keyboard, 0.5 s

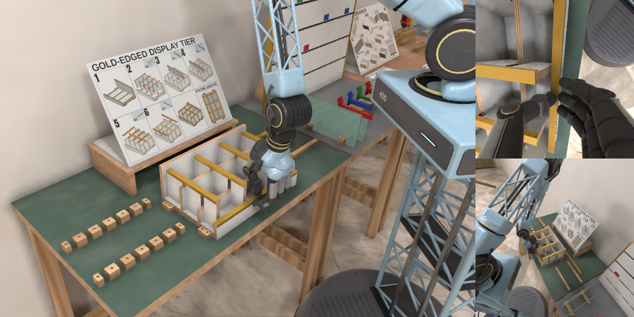R 82 705 912, -17 97 17, 71 24 -66, 1, tips 0 -9 169, 30 16 177, 0 16 177, -30 16 177. Base. Camera 768, 2 55 84, 100 -3 0

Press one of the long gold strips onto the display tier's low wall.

> z9 thumb 0 -6 1 index 0 3 0 middle 0 3 0 ring 0 4 0
